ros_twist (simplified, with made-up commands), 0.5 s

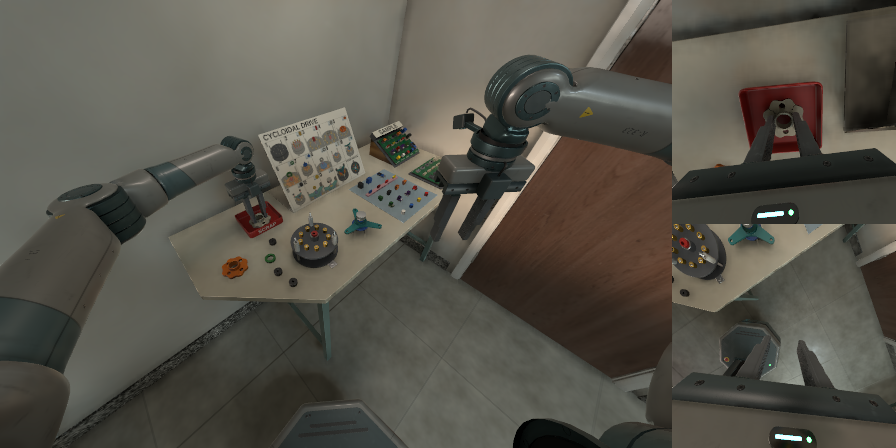R 438 -263 1008, 0 0 -100, 0 -100 0, 50. L 763 237 787, 0 0 -100, 64 -77 0, 33. Base. Camera 138 -6 1347, 71 -5 -70, -7 -100 0

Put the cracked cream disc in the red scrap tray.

right_twist: {linear: {x: 0.000, y: 0.000, z: 0.000}, angular: {x: 0.00, y: 0.00, z: 0.00}}
right_gripper: {position: 0.050}
left_twist: {linear: {x: 0.000, y: 0.000, z: -0.001}, angular: {x: 0.00, y: 0.01, z: 0.00}}
left_gripper: {position: 0.046}
cmd_vel: {linear: {x: 0.000, y: 0.000}, angular: {z: 0.000}}
